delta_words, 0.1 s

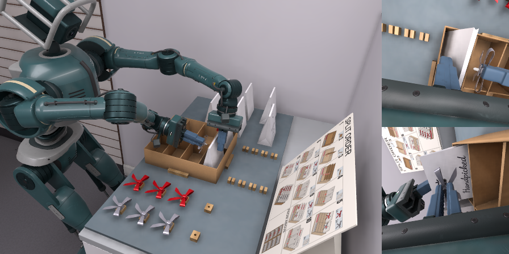R 42 649 880, 90 19 -39, -17 98 8, 7. L 113 651 853, -10 97 -24, -92 0 39, 0. Base. Camera 778, 1 55 83, 100 -1 0

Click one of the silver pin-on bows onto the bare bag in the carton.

R right 7 down 1 near 3 tipaway 0 close 1 L left 2 away 1 open 1 B500500500
